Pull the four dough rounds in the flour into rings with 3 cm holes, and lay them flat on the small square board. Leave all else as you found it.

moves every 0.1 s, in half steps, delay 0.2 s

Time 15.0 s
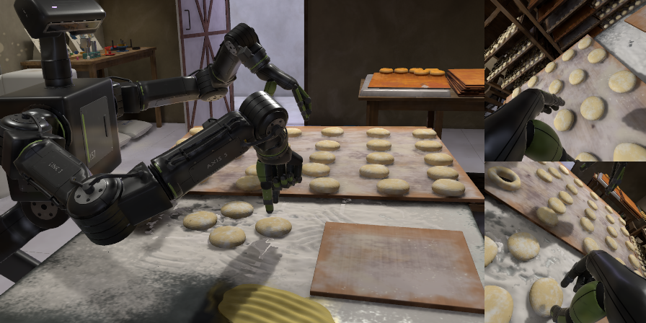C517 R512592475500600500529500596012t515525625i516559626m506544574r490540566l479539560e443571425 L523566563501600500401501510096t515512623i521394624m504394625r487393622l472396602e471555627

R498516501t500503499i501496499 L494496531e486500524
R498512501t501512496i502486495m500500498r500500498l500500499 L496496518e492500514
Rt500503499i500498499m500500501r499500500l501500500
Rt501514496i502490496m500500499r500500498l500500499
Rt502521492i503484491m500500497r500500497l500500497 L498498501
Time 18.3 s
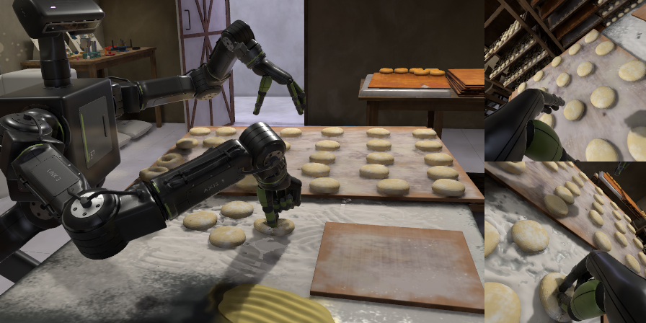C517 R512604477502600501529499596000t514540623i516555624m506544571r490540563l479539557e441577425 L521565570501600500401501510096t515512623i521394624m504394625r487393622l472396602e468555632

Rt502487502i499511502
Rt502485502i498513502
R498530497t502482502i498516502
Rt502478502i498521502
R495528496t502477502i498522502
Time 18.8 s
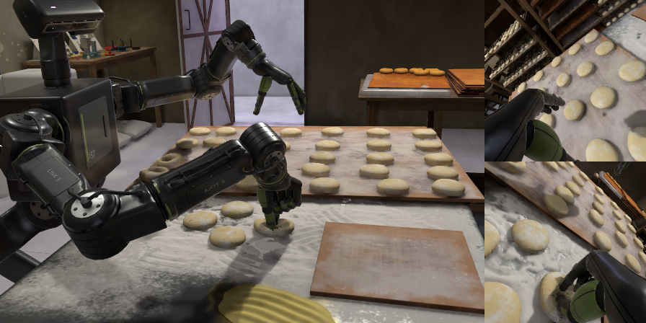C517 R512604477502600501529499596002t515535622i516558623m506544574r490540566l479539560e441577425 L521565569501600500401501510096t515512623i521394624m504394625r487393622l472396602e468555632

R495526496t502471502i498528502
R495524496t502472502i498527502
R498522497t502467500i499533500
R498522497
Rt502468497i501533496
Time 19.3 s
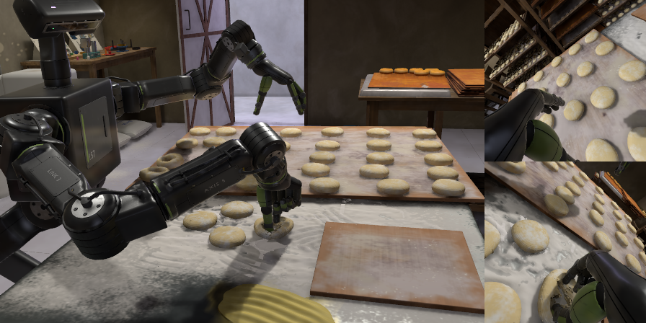C517 R512604477502600501529499596028t516517624i515576625m506544574r490540566l479539560e441577425 L521565569501600500401501510096t515512623i521394624m504394625r487393622l472396602e468555632

R495520496t503471496i501528495
Rt502468494i502530493
R497516495t499471493i502525493
R497514495t502471491i503524492
R497512495t501477491i502515494
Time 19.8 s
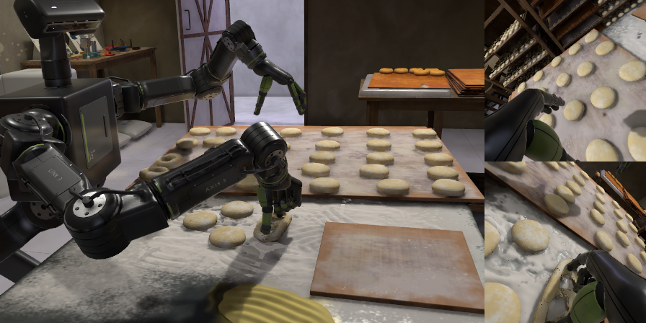C517 R512604477501600500529500596073t517489623i516609622m506544574r490540566l479539560e442577425 L522565569501600500401501510096t515512623i521394624m504394625r487393622l472396602e468555632

Rt501484493i501508496
R496504497t498499499i499501499
R496496497t498527507i499478507m500500498r500501499l500500498
R496490497t498545507i499462508m500500497r500500497l501500497
R497488499t500550504i501457505m500500497
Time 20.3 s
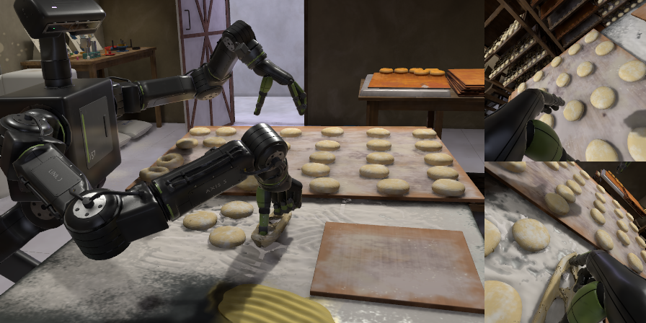C517 R512604477501600500529500596078t517483621i516609623m506544574r490540565l479539559e441577425 L522565569501600500401501510096t515512623i521394624m504394625r487393622l472396602e468555632

R497490499t501539498i501467500m500500497r500500497l501501497
R499492498t501526494i501479497m500500497r500500497
R499492498t503540484i505462482m500500497l500500498
R498492501t502534488i504472485m500500497r500500497l500500498
Rt499495502i499505499m500500505r500500504l500499504
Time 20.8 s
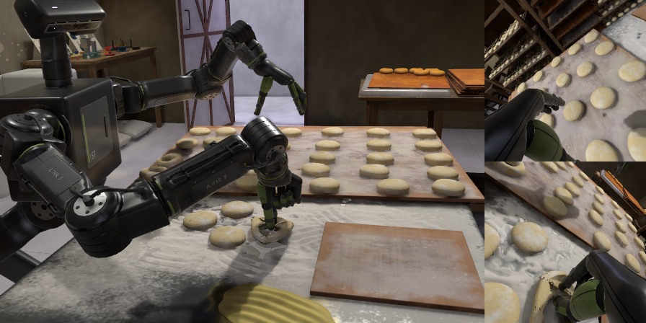C517 R512601476500600500529500596000t516543622i517553626m506544568r491540561l479540555e442576425 L522565569500600500401500510096t515512623i521394624m504394625r487393622l472396602e468555632

R498494501t498490503i499504500
Ri499503501
R498496501t499495501
Rm500500501r499500502l500500501
Ri500499500
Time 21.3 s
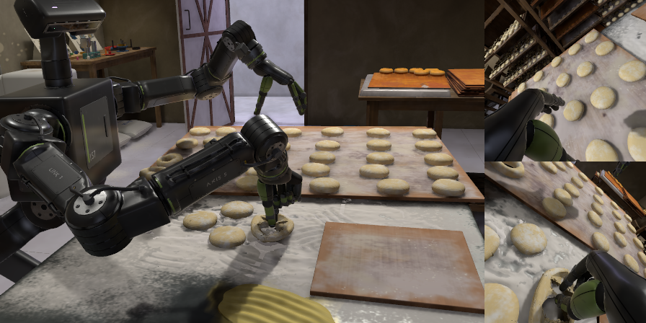C517 R512601477500600500529500596000t515536624i516558626m506544574r491540565l479539559e442576425 L522565569501600500401501510096t515512623i521394624m504394625r487393622l472396602e468555632

R497486499
R497472499
R497476499
R498490501
hold
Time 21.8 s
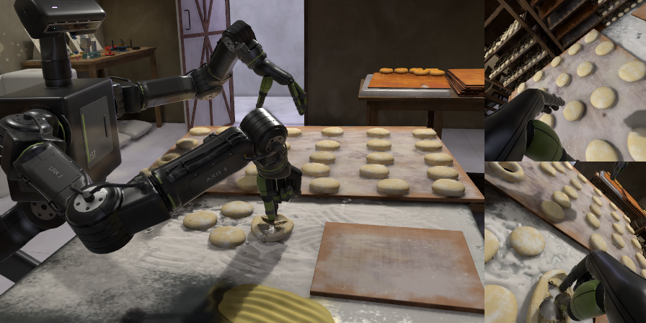C517 R511597476500600500529500596000t515537624i516557626m506544574r490540566l479539560e443574425 L522565569501600500401501510096t515512623i521394624m504394625r487393622l472396602e468555632

hold
R498498501500542500500
R500498500500586500500
R497496499500600500500
R496496500500598500500
R498498501502600499500
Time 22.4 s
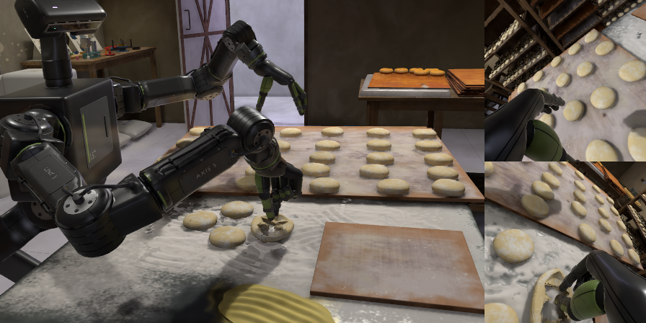C517 R512597476500600499565501576000t515537624i516557626m506544574r490540566l479539560e436574420 L522565569500600500401500510096t515512623i521394624m504394625r487393622l472396602e468555632

R499498503502602499500
R499498503500602500500
R500498500500598500500
R499510498500564500500
R496524493498524501500
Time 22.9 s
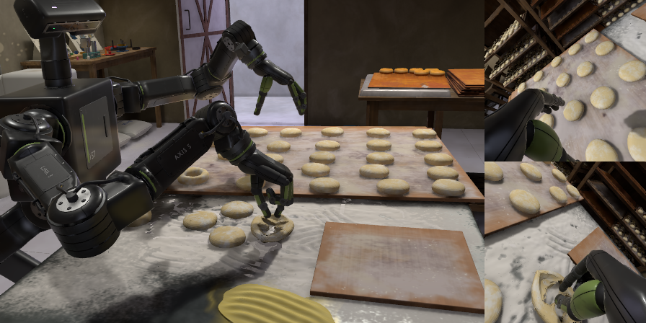C517 R511597476500600500600500491000t515537624i516557626m506544574r490540566l479539560e441574423 L522565569500600500401501510096t515512623i521394624m504394625r487393622l472396602e468555632

R496528493
R498524497t500495500i499504499
R497520499500500500500t500482500i499517499e496500497
R497516499t500469499i499531498e496500497
R499512498t500467498i499534498
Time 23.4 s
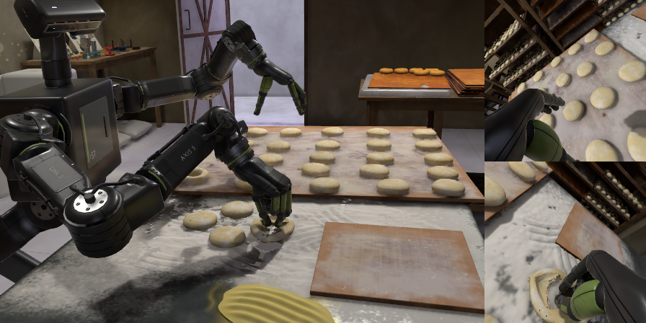C517 R511603475500600500596500472000t515536624i516557625m506544574r490540566l479539560e441576424 L522565569501600500401501510096t515512623i521394624m504394625r487393622l472396602e468555632

Rt500471498i500530498
Rt500480498i501520498
Ri500506501
Rt500506502i500488503m500500499r500500499l500500499
Rt500516502i500478502m500500497r500500497l501500497
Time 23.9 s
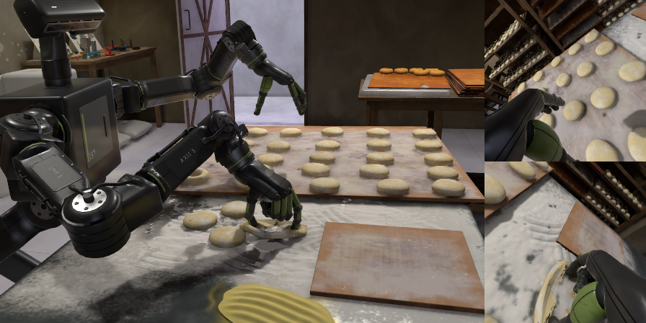C517 R512604475501600500596499471053t515501622i516593623m506544574r490540566l479539560e441576424 L522566569500600500401500510096t515512623i521394624m504394625r487393622l472396602e468555632

R496500500t500519501i501477500
R496494500t500515500m500500497r500500497
R497492499t501514499i501488498m500500497r500500497l501501497
R497490499t501512498i501490498m500500497
R498488501t500510498i500491498m500500497r500500497
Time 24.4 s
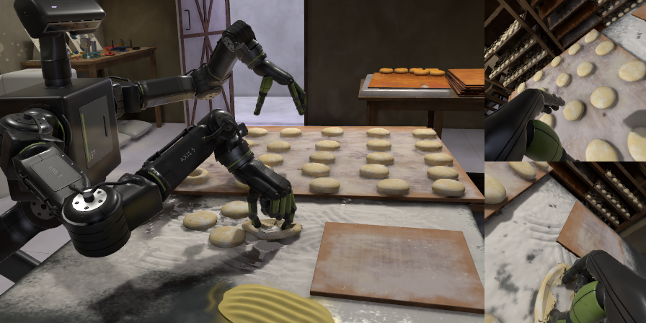C517 R511603475500600500596500471022t515519624i516568624m506544571r490540563l479539557e441575424 L522566569500600500401500510096t515512623i521394624m504394625r487393622l472396602e468555632

R498486501t500509499i500492499m500500497r500501497l500500498
R498480501t499497502i498507503m500500506r500500504l500499504
R498482501t500497502i499506503r500500506l500499505
Rt499496501i498508502m500500502r500500503l500500503
Ri500503500m500500502r500500502l500500502
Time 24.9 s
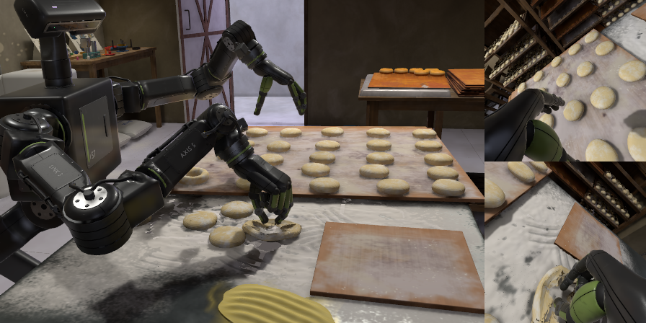C517 R511599475500600500596500472009t515529623i516562624m506543570r490540562l479539556e442574424 L522565569501600500401501510096t515512623i521394624m504394625r487393622l472396602e468555632

Rt500499500r500500501
R497492499i500501500
R499486498
R499486498
R498492501
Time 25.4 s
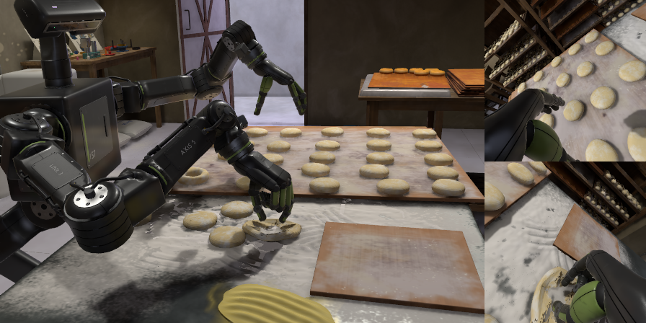C517 R511598475500600500596500472014t515526624i515567625m507543574r490540566l479539559e442573424 L522566569500600500401501510096t515512623i521394624m504394625r487393622l472396602e468555632

R498496501
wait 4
R499498498
hold
hold
R497498499500494500500
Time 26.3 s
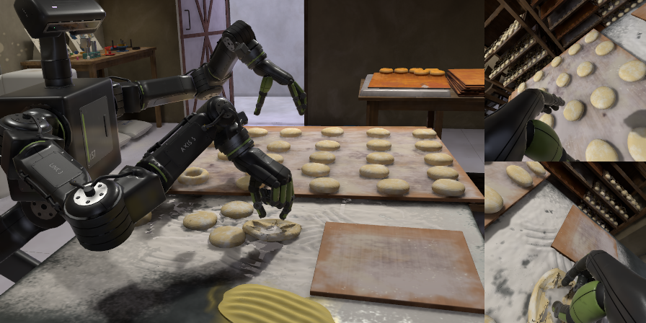C517 R511597475500600500596500472015t515526624i515567625m507543574r490540566l479539559e442573424 L522566569500600500401501510096t515512623i521394624m504394625r487393622l472396602e468555632

R497498499500456500500t500511500i501490500
R498498501500416500500t500504499i500497499
R499498498500400500500t500503500i500497500
R499496498502398499500t500503500i500496500
R500496500501400497500t500501501i500498501
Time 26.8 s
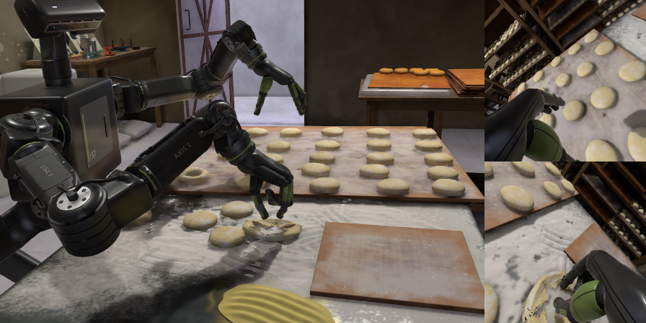C517 R511597475499600499597501523007t515532624i516562625m507543574r490540566l479539559e435573419 L522565569501600500401501510096t515512623i521394624m504394625r487393622l472396602e468555632

R498498501501402497500t500503500i500496500
R498498501502400499500t500502500
R498498501502402499500t500505498i501494498m500500499
R500500491502436499500t499502500i500498500m499500500
R498502480500476500500t500502499i500497499
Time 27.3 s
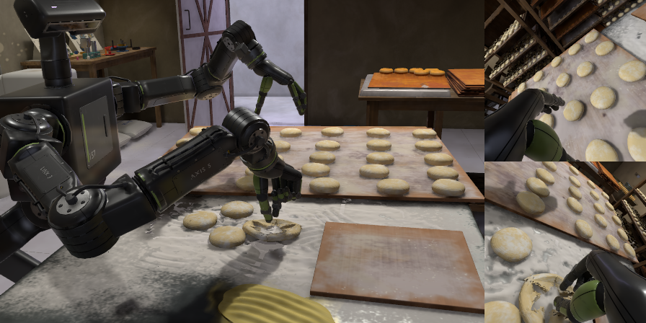C517 R511597475500600500538500592001t515535624i516558625m507543574r490540566l479539559e440574423 L522566569501600500401501510096t515512623i521394624m504394625r487393622l472396602e468555632

R497510483t501506498i501494498m500500498r500501498l500501498
R498522492t500500501i500501501m500500501r500501500l500501500
R498526501t500501500i500499500m501500500
R499524503t500502499i500498499m500500499r500500499l501500500
R498518501t500498499i500501499m500500499r500500499
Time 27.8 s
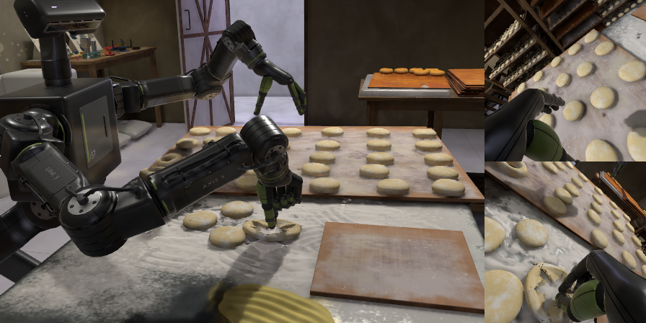C517 R511602472500600500528500596000t515538624i516555625m506543574r490541565l478540559e440576423 L522565569501600500401501510096t515512623i521394624m504394625r487393622l472396602e468555632

R498514501t500486501i499514501r500499500l501500500
Rt499477502i498523502m500500502r500500502l500500501
Rt499476502i499523501
Rt499478501i499519500m500500501r500500501
R498508497t499482501i499513500
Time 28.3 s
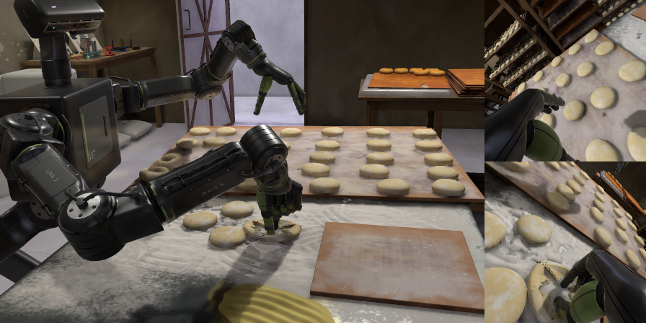C517 R511604472501600500528499596017t515526623i515571625m506543574r490540566l479539559e440577423 L522565569501600500401501510096t515512623i521394624m504394625r487393622l472396602e468555632

Rt500484501i500509500
R498506497t500486501i500505500
R498500497i500502500
R498492497t500503500i500497500
R496488497t501514499i501490500m500500497r500500498l500500498
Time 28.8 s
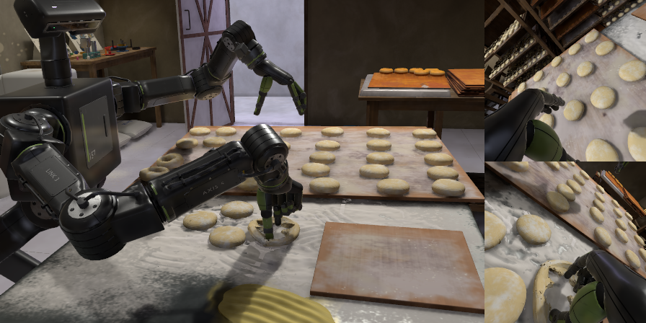C517 R511604472500600500528500596037t515512624i515583625m506543574r490540566l479539559e440577424 L522566569500600500401501510096t515512623i521394624m504394625r487393622l472396602e468555632

R497488499t501521498i501485499r500500497
R498488501t501517498i501487499m500500497l501500497
R498486501t501513498i501489498m500500497r500500497
R498478501t499496502i499501501m500500503r500500502l500500502
R498480501t499493502i499503501
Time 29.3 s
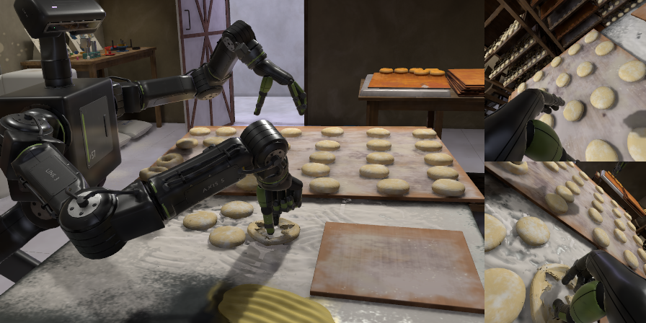C517 R511601472500600500529500596008t516532622i516567624m506544571r490540563l479539557e440576423 L522565569501600500401501510096t515512623i521394624m504394625r487393622l472396602e468555632

Rt500499500i500497500m500500502r500500502l500500502e501488497
Rt500498500i500498500m500500501r500500501l500500501
Rt500505499i500497499
Rt499497501i499503501
R498494501t500502500i500499500
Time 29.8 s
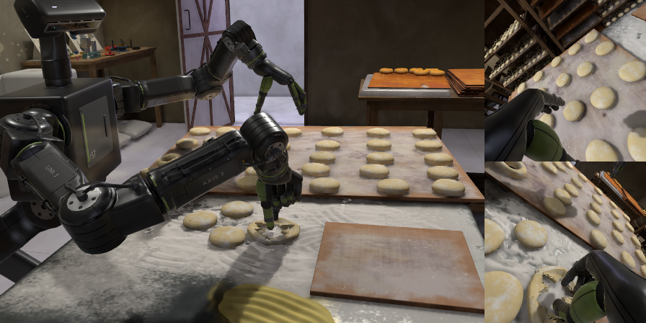C517 R511599472500600500529500596011t515529624i516566624m506543574r490540566l478539559e441574423 L522565569501600500401501510096t515512623i521394624m504394625r487393622l472396602e468555632

R498486501t500505499i500495499m500500498r500501498l501500498
R498484501500528500500t500498500i500499500m500500501r500500501l501500500
R498492501498570501500r500500501
R497496499498594501500l500500501
R497496499500598500500
R498498501502598499500
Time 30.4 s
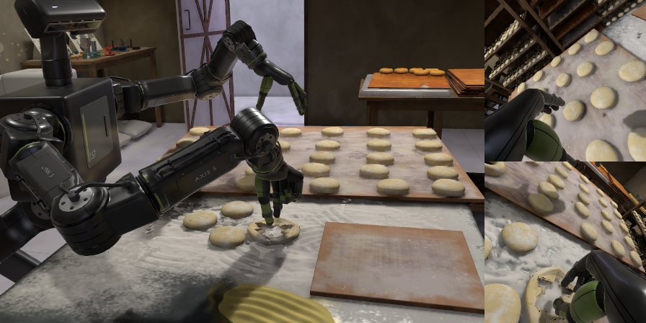C517 R511597472499600499560501580012t515528624i516567625m506543574r490540566l479539559e435573418 L522566569500600500401500510096t515512623i521394624m504394625r487393622l472396602e468555632

R499498503502598499500
R499498503500598500500
R499496503500600500500
R490496508500582500500t500491500i499509500
R474496515500542500500
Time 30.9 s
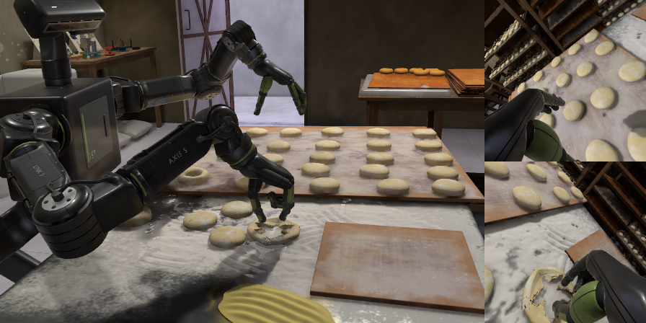C517 R511597472500600500600500490014t515527624i516567625m506543575r490540566l479539559e437572420 L522565569500600500401501510096t515512623i521394624m504394625r487393622l472396602e468555632

R462500519498512501500e503496501
R462506514498502501500i500502500
R473514508
R486526503
R496528500
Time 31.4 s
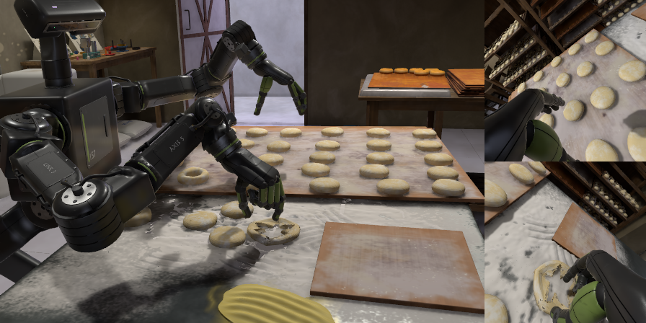C517 R504598475500600500596500471027t515518624i515576625m506543575r490540566l479539559e438573421 L522565569501600500401501510096t515512623i521394624m504394625r487393622l472396602e468555632

R498524501
R498516501
hold
hold
Rt500505500i500496500
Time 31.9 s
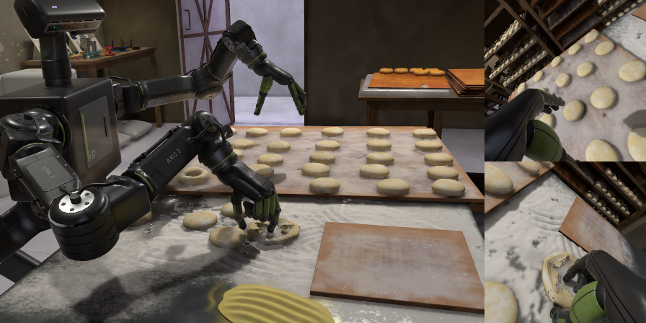C517 R503604475500600500596500472027t515518624i515575625m506543575r490540566l479539559e437575420 L522565569501600500401501510096t515512623i521394624m504394625r487393622l472396602e468555632

hold
hold
Rt500504500i500495500
hold
Rt500503500i500495500
Rt500503500i500494500
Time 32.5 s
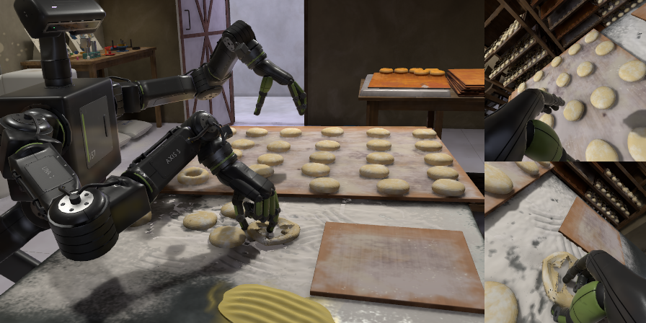C517 R503604475500600500596500472020t515523624i515573625m506543575r490540566l479539559e437575420 L522566569501600500401501510096t515512623i521394624m504394625r487393622l472396602e468555632

Rt500503500
Ri500493500
Rt500504500i501493499
Ri501492499
Rt500504500i501492499
Rt500505500
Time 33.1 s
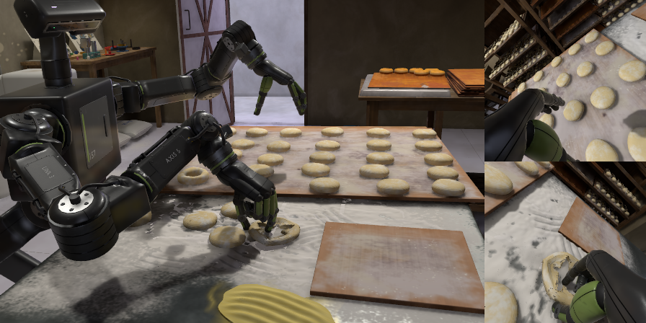C517 R503604475501600500596499472015t515526624i515568626m506543575r490540566l479539559e437575420 L522566569501600500401501510096t515512623i521394624m504394625r487393622l472396602e468555632

Ri500494500
Rt500506500i501494500
Rt500506500i501493500
Rt500507499i501492499
Rt500508499i501490499
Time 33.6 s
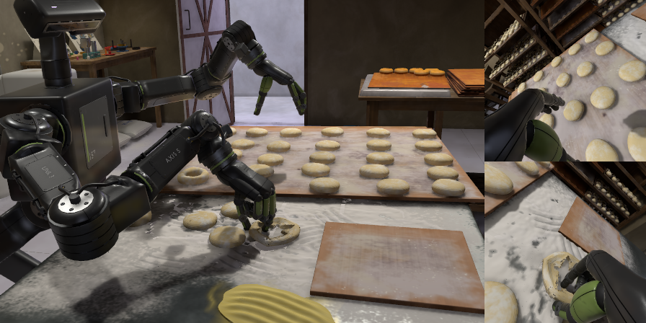C517 R503604475500600500596500471009t515529625i515563627m506543575r490540566l479539559e437575420 L522565569501600500401501510096t515512623i521394624m504394625r487393622l472396602e468555632

Rt500504499i501490499
Rt501503499i501492499
Rt502509498i502489497m500500498r500500499l500500499
Rm500500497r500500497l500500498
Rt501510498l500500497
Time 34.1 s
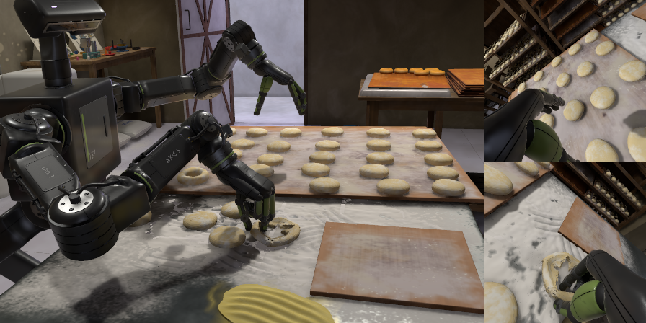C517 R503604475501600500596499471005t514530625i516558627m506543574r490540566l479539559e437575420 L522566569500600500401501510096t515512623i521394624m504394625r487393622l472396602e468555632

Rm500500497r500500497
Rm500500497r500500498l500501498
Rr500501498
Rm500501498
R498502501r499501499
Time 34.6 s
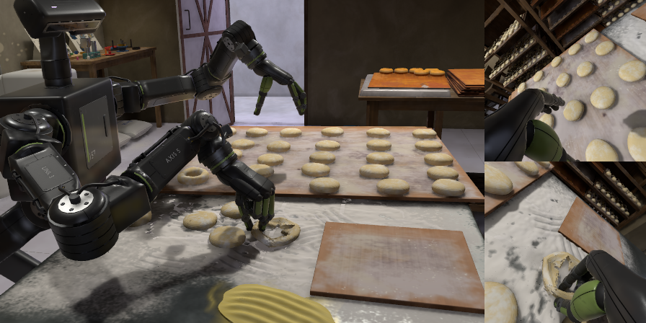C517 R503604475500600500596500471002t514533625i516556626m506543570r491540562l478540556e437575420 L522565569501600500401501510096t515512623i521394624m504394625r487393622l472396602e468555632

R500478500
R502448499
R515422494500500496500r500500499l501500499
R527412487498502492500
R540416478497502490500
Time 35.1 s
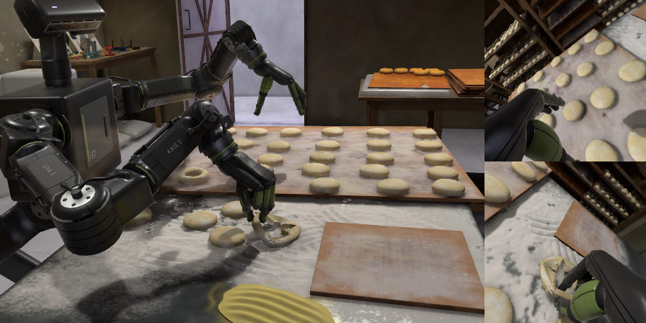C517 R506592474502600500596498471002t514534625i516556626m506544568r490541561l479540555e439571421 L522566569500600500401501510096t515512623i521394624m504394625r487393622l472396602e468555632

R554428470495502487500
R562440459496504484500e510468506
R567450451496504484500
R568460446496502484500
R572470444494502485500
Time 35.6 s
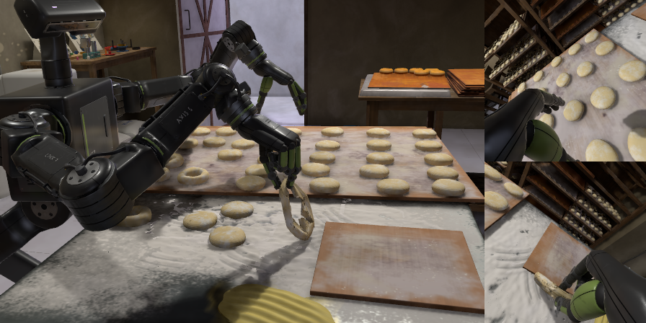C517 R521576465513599496594487469001t514534624i516556626m506544568r490541560l479540555e443563423 L522566569501600500401501510096t515512623i521394624m504394625r487393622l472396602e468555632

R573476441494502485500
R573482441495502482500
R572486439495504482500
R572492439494504485500
R574496440493502483500
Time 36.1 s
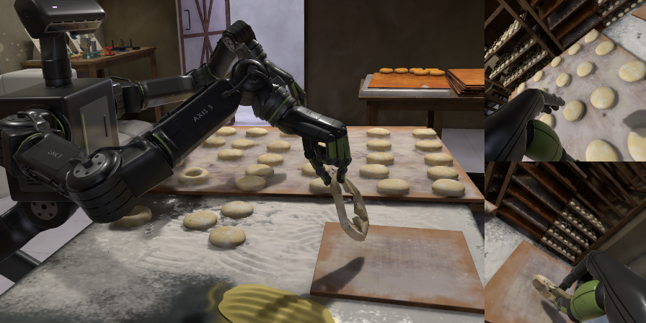C517 R544570446527596490590472468001t514534624i516556626m506544568r490541560l479540555e446562426 L522565569501600500401501510096t515512623i521394624m504394625r487393622l472396602e468555632

R574500440495502482500e518498520
R573504438496504484500e521492525
R573506441494504485500e527494535
R566508450494502485500
R558508456495502487500
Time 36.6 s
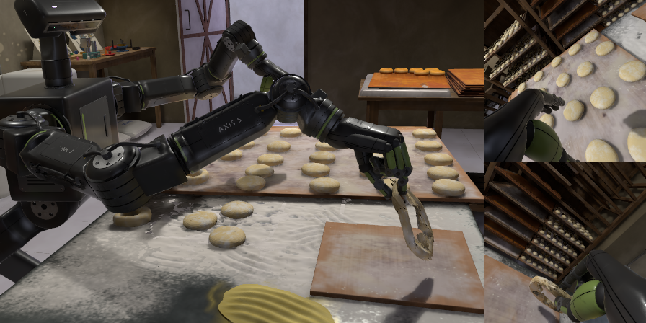C517 R565570429538591485585459467000t514534624i516556626m506544568r490541560l479540555e452560433 L522566569501600500401501510096t515512623i521394624m504394625r487393622l472396602e468555632

R547508465496502489500
R535506476497502490500
R526504481496500493500
R517504486497500495500
R504516495500502500500
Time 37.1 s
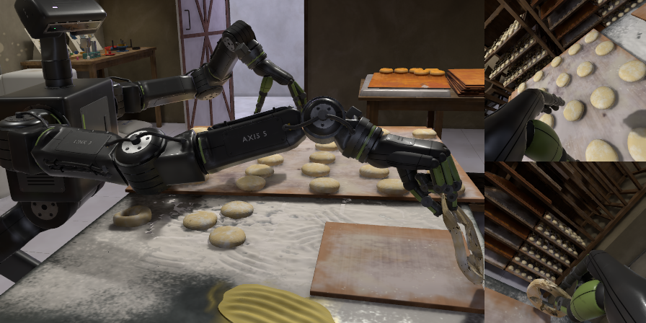C517 R577572421545588482581452468000t514534624i516556626m506544568r490541560l479540555e460557445 L522565569501600500401501510096t515512623i521394624m504394625r487393622l472396602e468555632

R492530502503502505500
R475540509504500511500
R458542514506500515500
R451552518508500518500
R451562518508500523500
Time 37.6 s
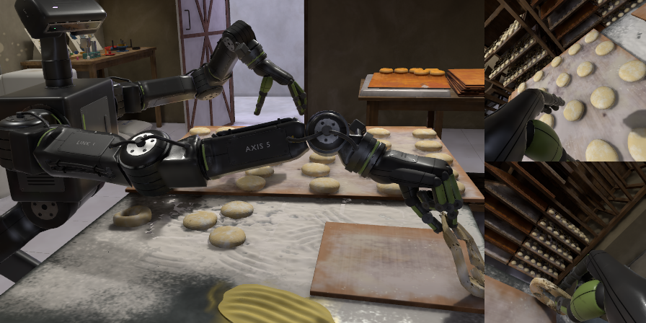C517 R572581422538591484585459466000t514535624i516555626m506544568r490541560l479540555e458562441 L522566569500600500401501510096t515512623i521394624m504394625r487393622l472396602e468555632

R463564516507500521500
R478558510507500517500
R489548504508500514500
R493536504506500510500
R495520503t501503499i500498499m500500501r500500501l500500501
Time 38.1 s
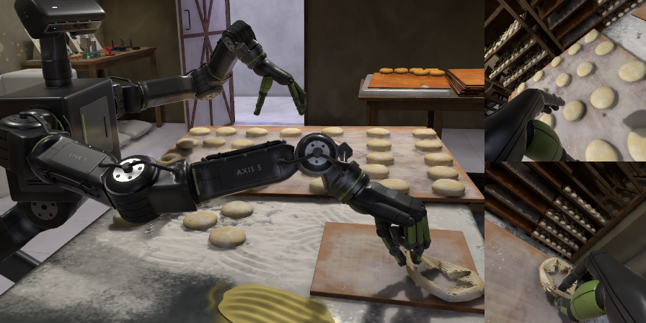C517 R564598426522597491590476463000t514534624i516555626m506544568r490541560l479540555e455568438 L522566569500600500401501510096t515512623i521394624m504394625r487393622l472396602e468555632

R497506502499500503500t501497500i499506500m500499503r500500502l500500502
Rt501492500i499511499m500500505r500499505l500500503
Rt501490500i499511499m500500502l500500502
Rt501489501i499510499m500500502l500500502
Rt501489501i499505500m500500502
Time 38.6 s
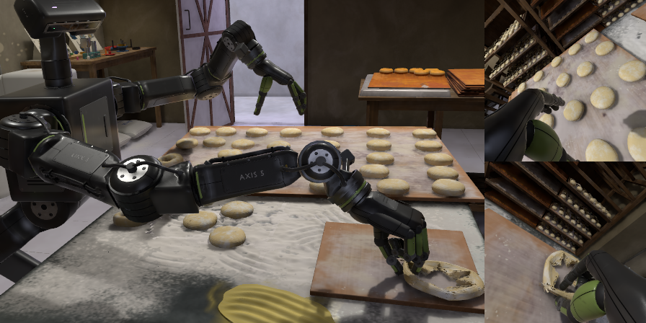C517 R564600426519598492591479463005t515533623i516564625m506544573r490540565l478540557e456568439 L522565569501600500401501510096t515512623i521394624m504394625r487393622l472396602e468555632

Rt501489502i500501501m500500502
Rt500489502l500499501
Rt500490502
Rt500490502
hold
Rt500490502
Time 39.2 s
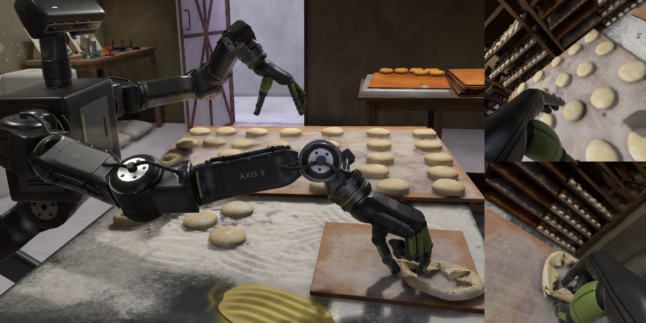C517 R564600426519598492591479463014t515527624i515568626m507544574r490540566l478539559e456568439 L522565569501600500401501510096t515512623i521394624m504394625r487393622l472396602e468555632

R497504499i500499499
R497494499
R497482499
R497464499
R495450503502498499500t500508499i500497500e498474497
R474458515501486502500t500511499i500496501e481486470
